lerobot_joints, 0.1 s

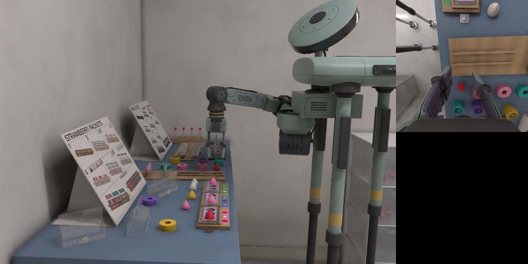R joints 98 101 -68 129 113 -99 -55, 516 -172 98, 0 1 -100, 100 0 0, 44. Torso joints 592. Base. Camera 491 1388 447, 6 -98 -16, -100 -7 1
{"j1.pos": 98.3, "j2.pos": 101.4, "j3.pos": -68.2, "j4.pos": 129.4, "j5.pos": 113.3, "j6.pos": -98.6, "j7.pos": -54.9, "grip.pos": 36, "t1.pos": 591.8, "forward.pos": 0.0, "left.pos": 0.0, "turn_left.pos": 0.0}

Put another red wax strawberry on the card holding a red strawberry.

{"j1.pos": 102.9, "j2.pos": 102.2, "j3.pos": -71.4, "j4.pos": 126.2, "j5.pos": 111.1, "j6.pos": -97.2, "j7.pos": -63.3, "grip.pos": 36, "t1.pos": 591.6, "forward.pos": 0.0, "left.pos": -0.1, "turn_left.pos": 0.0}
